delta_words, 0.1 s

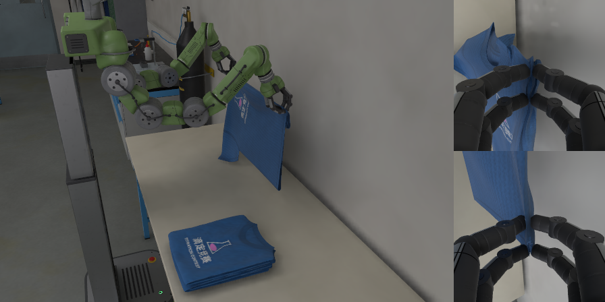R 224 522 1393, 47 87 17, 81 -50 30, 0, tips 18 -8 144, 18 8 144, -18 8 144, -18 -8 143. L 16 522 1958, 47 87 17, 82 -50 30, 1, tips 18 10 145, 18 -7 143, -18 -7 144, -18 9 144. Base. Camera 982, 0 46 89, 100 0 0

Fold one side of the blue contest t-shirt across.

R right 20 up 28 away 7 tipaway 2 cw 1 tipright 6 close 1t500524485i500466477m500466477r500533478 L right 20 up 29 away 7 tipaway 2 tipright 6 close 1t500475485i500534476m500535475r500464475 B500500500
